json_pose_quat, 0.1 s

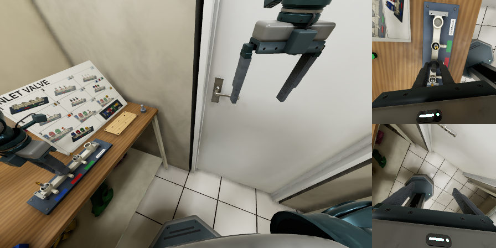R 391 -267 316, 0 0 -100, -12 -99 0, 128. L 416 420 55, 0 0 -100, -29 -96 0, 33. Base. Camera 133 -14 514, 69 -12 -72, -18 -98 0
{"right": {"position": [0.391, -0.267, 0.316], "rotation": [0.002, 0.998, -0.060, 0.001], "gripper": 0.128}, "left": {"position": [0.416, 0.420, 0.055], "rotation": [0.001, -0.989, 0.145, -0.002], "gripper": 0.033}, "base": [0.000, 0.000, 0.000]}

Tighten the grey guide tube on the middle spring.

{"right": {"position": [0.391, -0.267, 0.315]}, "left": {"rotation": [0.000, -0.987, 0.163, -0.001], "gripper": 0.000}}
